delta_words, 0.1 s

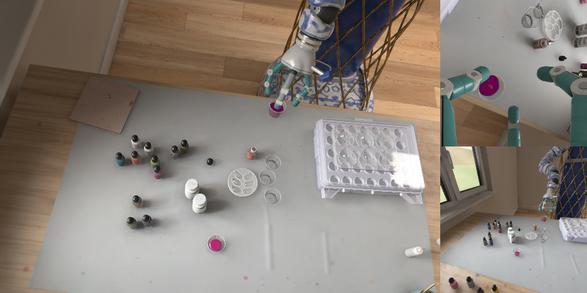R 238 846 529, -26 82 -52, -96 -30 1, 70, tips 0 -43 146, 37 21 146, -37 22 147. Camera 944, 8 91 41, 100 -9 0

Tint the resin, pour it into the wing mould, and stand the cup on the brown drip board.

R right 15 down 3 away 36 tipaway 0 open 1i500500500m501499500
